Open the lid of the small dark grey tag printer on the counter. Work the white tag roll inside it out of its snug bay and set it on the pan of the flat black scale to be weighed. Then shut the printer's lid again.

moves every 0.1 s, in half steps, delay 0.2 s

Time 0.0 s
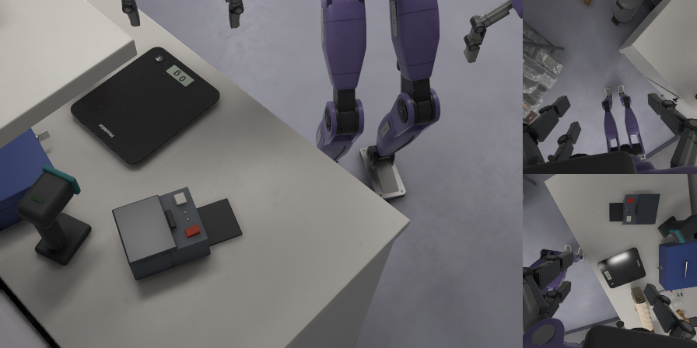C558 R469672424500600500401500483128e451613506 L592684418500600500401500483128e670637446

hold
R500508492500506500500 L490506496496506502500
R498520482500514500500 L472516490490514504500
R496536470500522500500 L456526486486520508500
R492546460500528500500 L444530482482526510500
R494550454500532500500 L440532480478528510500
R494550454500534500500 L438534480478528510500
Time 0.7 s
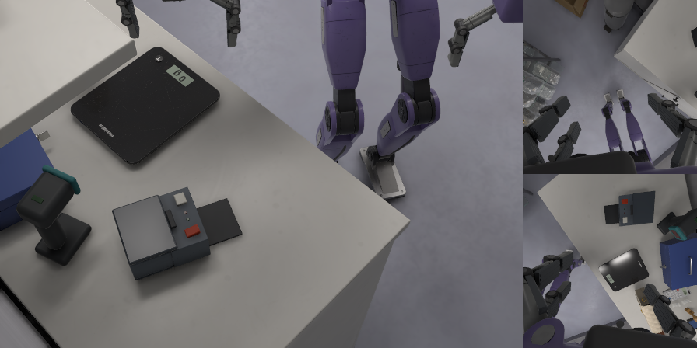C558 R468677419500600500400500496128e450614503 L585688416495600492400495495128e668639445

R494550456500534500500 L438534480480530510500
R494550454498534500500 L438532480480530512500
R496550454498534500500 L440534480478528512500
R496550456498532502500 L440534482478528512500e484528490
R494550456498532502500 L438534482478530512500
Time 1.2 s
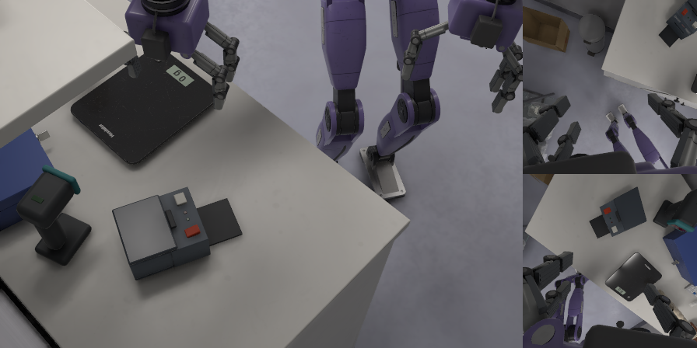C558 R467690408500600500403500525128e448622490 L570696411483596478403488521128e662647440

R494550456500532500500 L438532480478530512500
R494550454500532500500 L440534480478528510500
R494550454498534500500 L440536480478528510500
R492550456498534500500 L438536482480528512500
R490550456498532500500 L440538482480528512500
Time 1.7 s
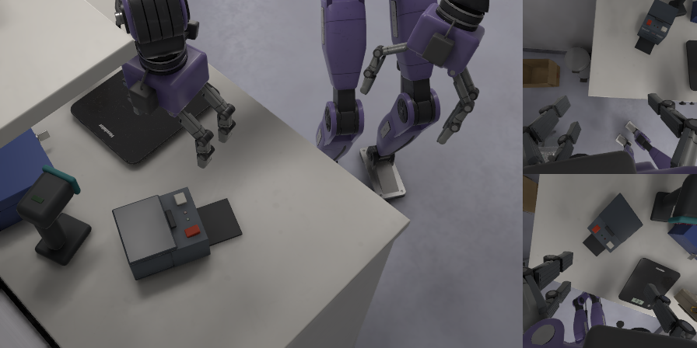C558 R465705394500600501417500556128e447635477 L551706405465587465416487552128e657656437

R488552456500532502500 L442542480478528512500
R486554458500532502500 L442548480478528512500
R480554458498532500500 L444558480480528512500
R470554460498532500500 L446566478480528510500
R460556466498530502500 L452576478480526510500
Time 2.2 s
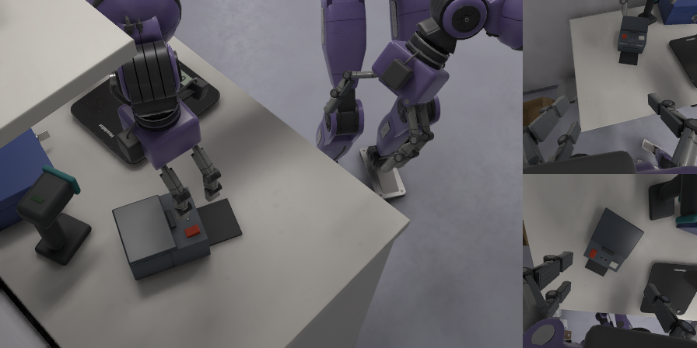C558 R462718384500600501437499578128e448649466 L536716401448577462432491573128e652668436

R450554472498528502500 L460584482484522510500
R454544480500520500500e512522478 L472574486488516508500
R466530486500514500500e510514484 L484554490490510504500
R482514492498508502500 L492530494494506502500
hold
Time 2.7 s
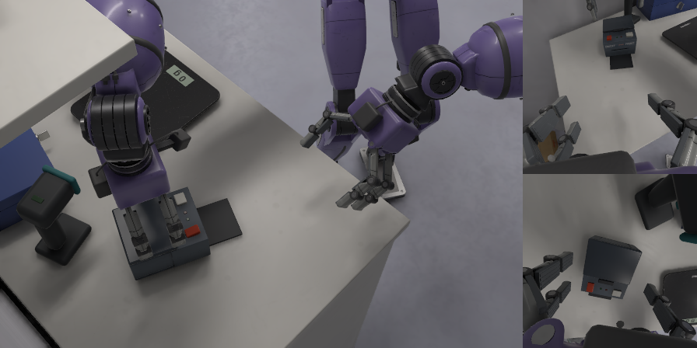C558 R451733375501600501461499592128e452659458 L523737395433565464452499588128e646683437

R498498500
hold
hold
hold
hold
hold
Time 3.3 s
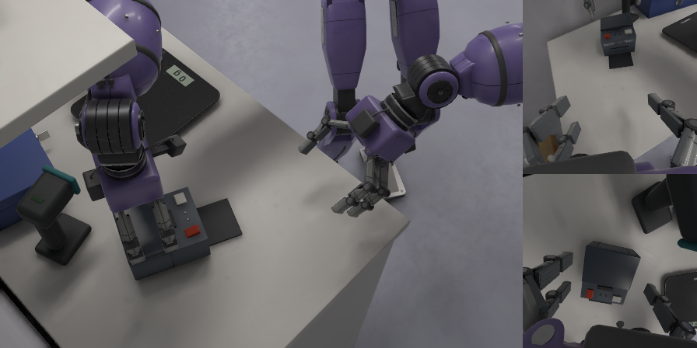C558 R449734374500600500463500593128e452660458 L523740395432564464453500588128e645686438

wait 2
R504520500
R506540502500498500500
R506550502
R502548500
R500544500
R500536500
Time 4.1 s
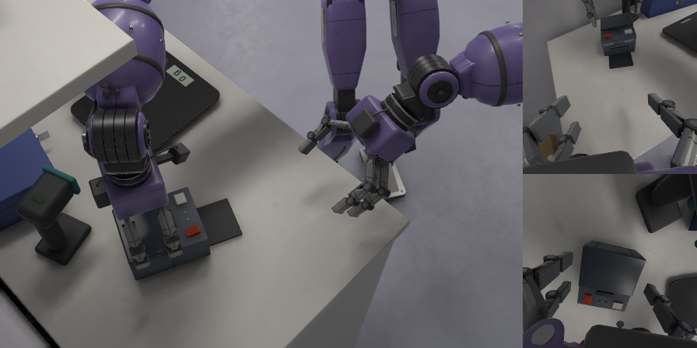C558 R450740374500600500462500593128e453663457 L523740395432564464453500588128e645686438

R498520500
hold
hold
R502500500500500500469
L500502500
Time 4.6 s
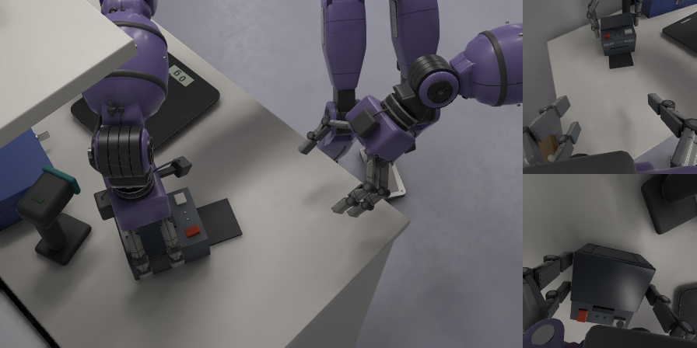C558 R450748374500600500462500593128e453667456 L523740395432564464453500588128e645686438

hold
hold
hold
hold
hold
hold
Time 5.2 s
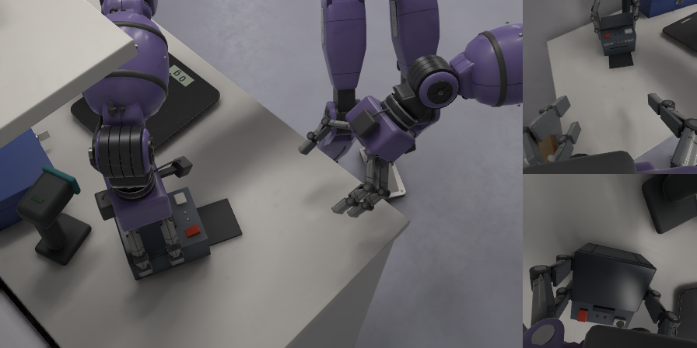C558 R450749374500600500462500593110e453667456 L523740395432564464453500588128e645686438

hold
hold
R500480500
R508462502
R538454504500498498500 L500498500
R572462512500496498500
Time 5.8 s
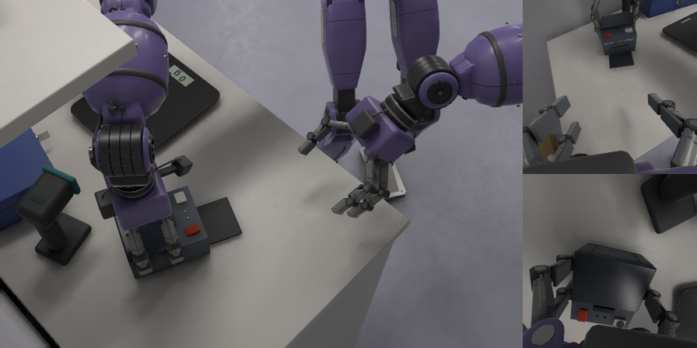C558 R450747374499600500462500593109e453666456 L523740395432564464453500588128e645686438

R594476514500494500500
R602490514500494498500
R606496514502494496500e506498492
R606496514502492498500e510502486
R606494514500492498500e512508482
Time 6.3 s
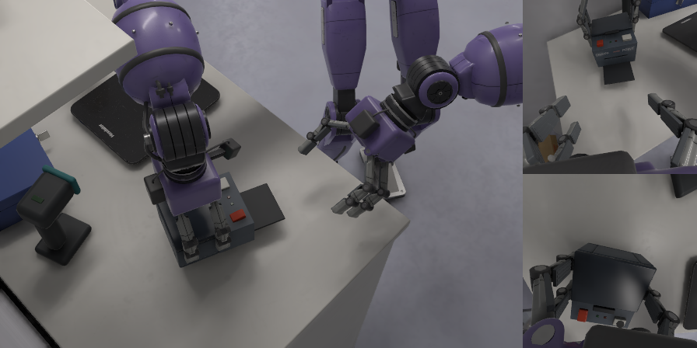C558 R472741377499600499458500591109e452662458 L523740395432564464453500588128e645686438

R598502516502494498500e514516480
R570516512502496498500e514520482
R538530506e510520488 L498500500
R514530502500498496500e504516496 L488510496
R504526502500498498515e502512498 L480520490
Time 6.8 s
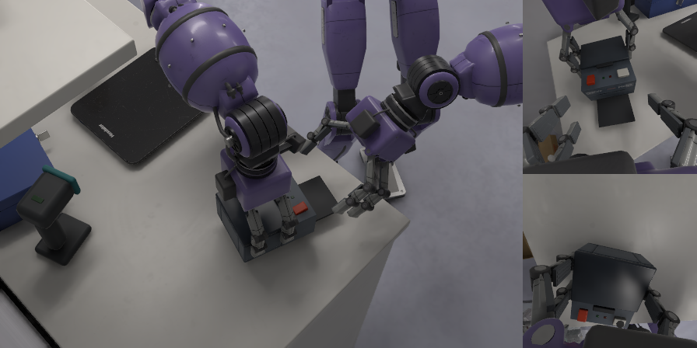C558 R496744381499600500454499589109e455665453 L523740395432564464453500588128e645686438

R500510500500500498500 L472526484
L468532482
R500488502 L466532482
R498476500 L470528484
R498472500 L476522488
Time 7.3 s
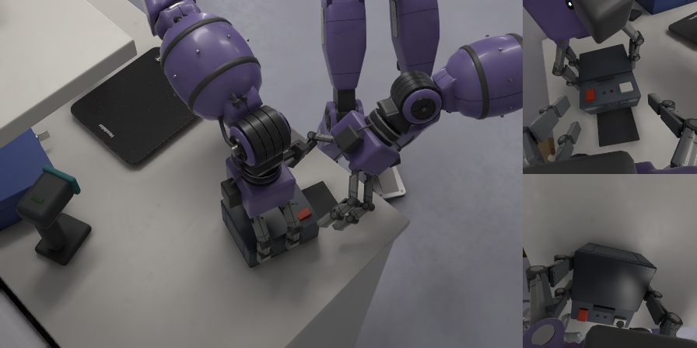C558 R497748381500600500453500588119e456668452 L516746391432564464453500588128e638689437

R500476502 L482518492
L490510496
R500496500
hold
R500500500500500500472 L502498498500500500469
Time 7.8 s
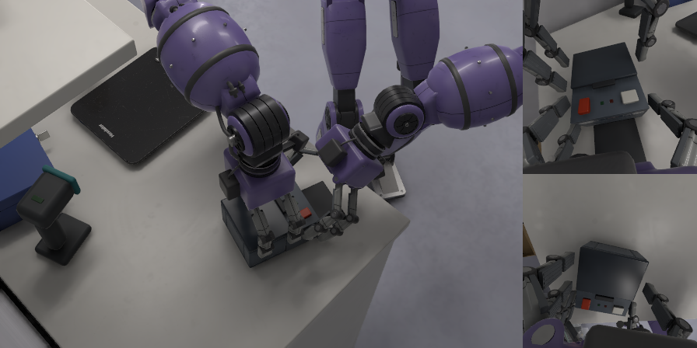C558 R496743381500600500453500588124e455665453 L511751389432564464453500588128e630691437

R500500500
hold
hold
hold
hold
hold
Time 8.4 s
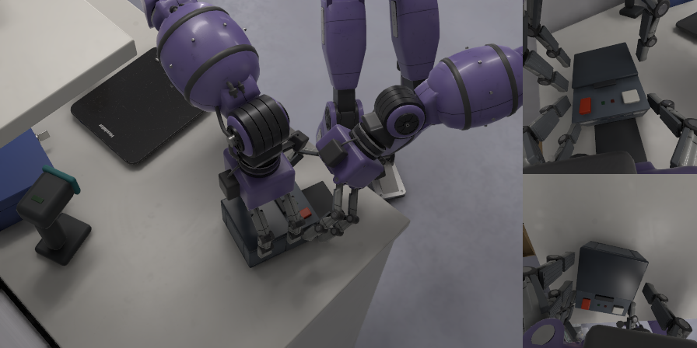C558 R496743381500600500453500588121e455665453 L511751388432564464453500588123e630691437

hold
hold
hold
R500496500 L500504500
R500490500 L500508500
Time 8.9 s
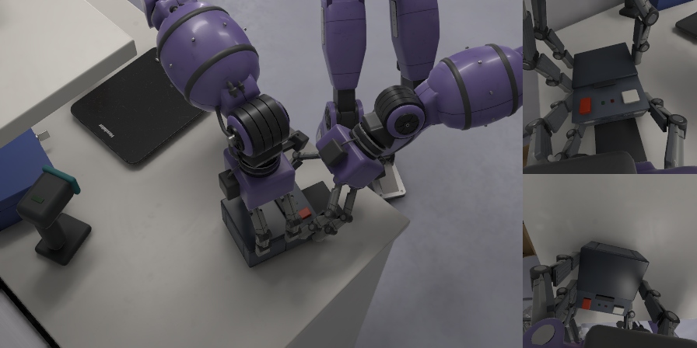C558 R496742381500600500453500588109e455665453 L511751389432564465454500589109e630691437

R500482500 L500512498
R500476500 L500518498
R502474500 L502520500
R502476500 L504524500
R502480498
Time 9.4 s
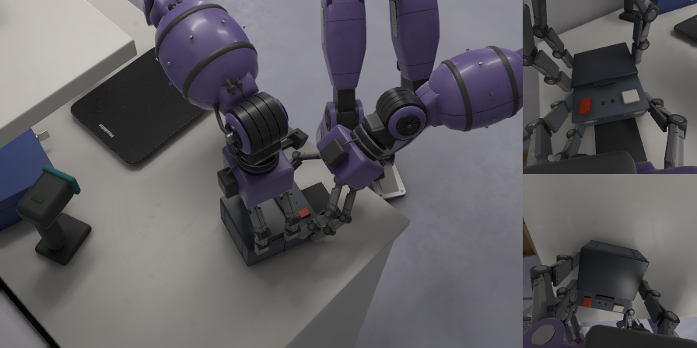C558 R496741381502600501454500589109e455665453 L511751389430561464454500589110e631693438

hold
hold
R502488498500498500500 L504520498
R500496498502498496500 L504514498
R500500498504500494500 L502508498
R500502498504500494510 L502502498
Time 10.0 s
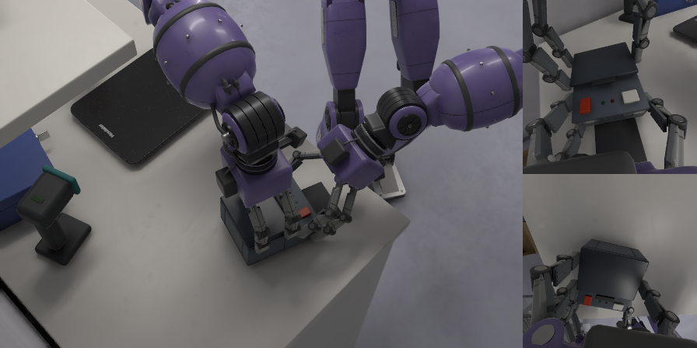C558 R496740381503600501454500589109e455665454 L511750389429561464454500589110e632693438

hold
hold
hold
hold
hold
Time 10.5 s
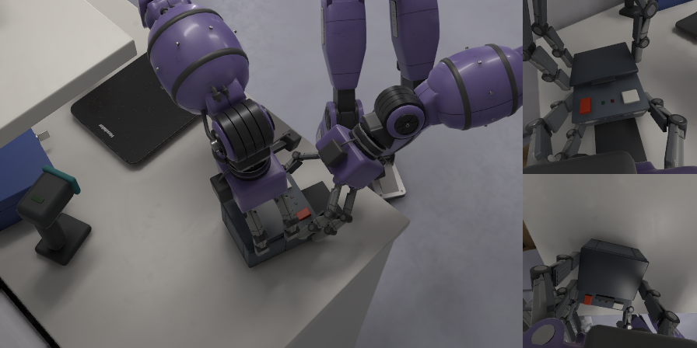C558 R496741381508600504453500588111e455666453 L511751389432564465454500589110e630691437

R500500502500500500497
R500484504
R502468508498500504479
R506470520494500512500
R514484534490500520464
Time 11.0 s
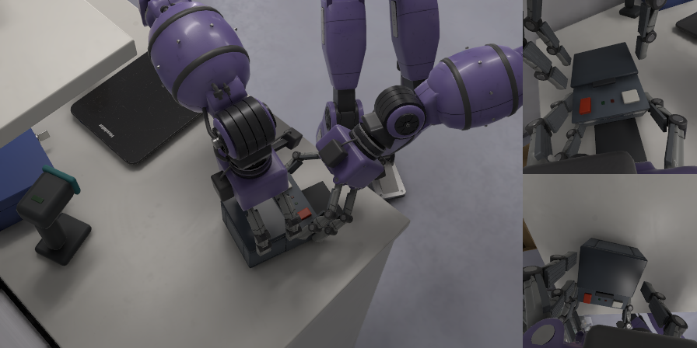C558 R496740381508600504453500588119e455665454 L511751388432564464453500588110e630691437

R514490540488500524500
R514494540488500524485
R510502536490500522500
R508510528492500518500
R498512512
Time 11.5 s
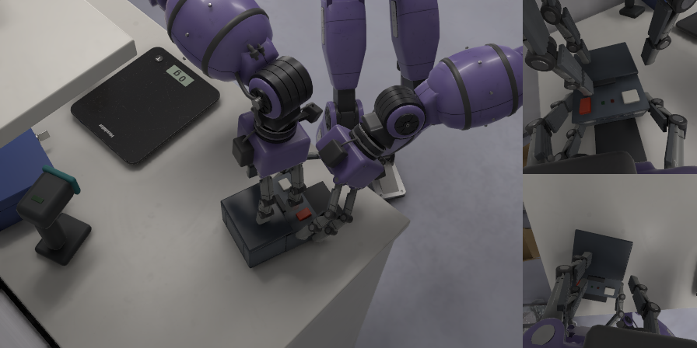C558 R499735390490599494454500589071e452659457 L511751388432564465453500589110e630691437

R486510498498500504500
R482492492498500504500
R484472492498500506500
R476454486498500506500
R464448482498502506500
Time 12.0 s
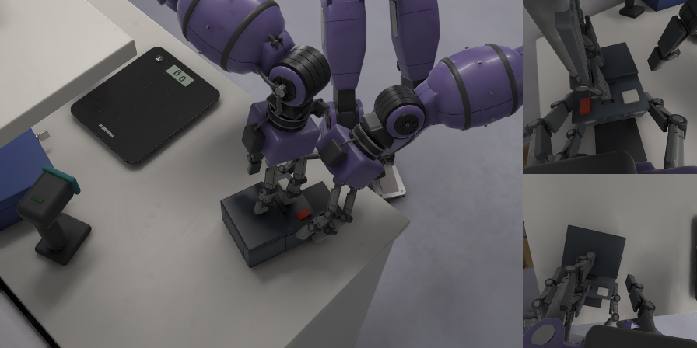C558 R499737393481598490453500588066e452659458 L511751388432565465453500589110e630691437

R448452474500504502500e492468514
R434464470504504498500e494468516
R432476466506502490500e494480514
R438482466508500486500e496494508
R442492470508500484500e498498504
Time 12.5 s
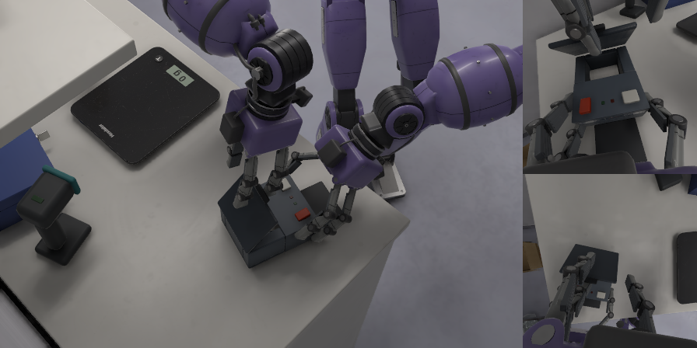C558 R491724389480597489453500588065e451652461 L511751388432564464453500588110e630691437

R448502472508500484500
R460510478506500490500
R474512484
R486508492
hold
